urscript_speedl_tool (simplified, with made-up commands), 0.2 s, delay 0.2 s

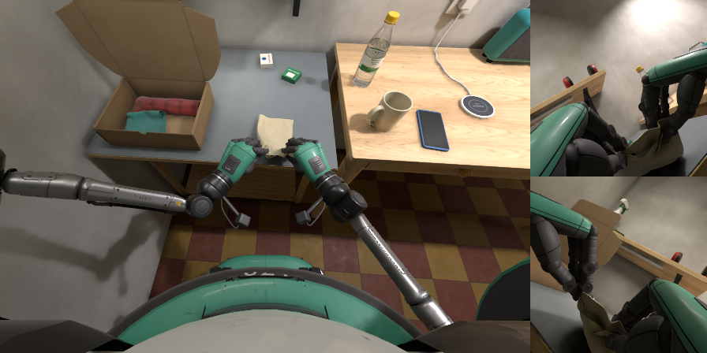R 62 479 324, -40 63 67, -32 -78 54, 0, tips 15 39 125, 21 52 126, 4 51 125, -12 47 122, -28 49 110. L -10 467 313, 45 62 64, -37 78 -50, 0, tips 13 -46 123, 24 -55 127, 3 -45 125, -13 -47 122, -28 -49 109. Base. Head 0 55. Camera 542, 0 89 45, 100 0 0

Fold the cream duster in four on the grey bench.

right: speedl(in_tool([-0.011, 0.033, -0.001, 0.19, 0.00, 0.00]), a=5)
right: rq_move(255)
right: set_thumb([0.000, 0.000, 0.000])
right: set_index([0.000, 0.000, 0.000])
right: set_middle([0.000, 0.000, 0.000])
right: set_ring([0.000, 0.000, 0.000])
right: set_little([0.000, 0.000, 0.000])
left: speedl(in_tool([-0.018, -0.042, -0.001, -0.24, 0.00, 0.01]), a=5)
left: rq_move(255)
left: set_thumb([0.000, 0.000, 0.000])
left: set_index([0.000, 0.000, 0.000])
left: set_middle([0.000, 0.000, 0.000])
left: set_ring([0.000, 0.000, 0.000])
left: set_little([0.000, 0.000, 0.000])
set_base([0.000, 0.000, 0.00])
set_head([0.00, 0.00])
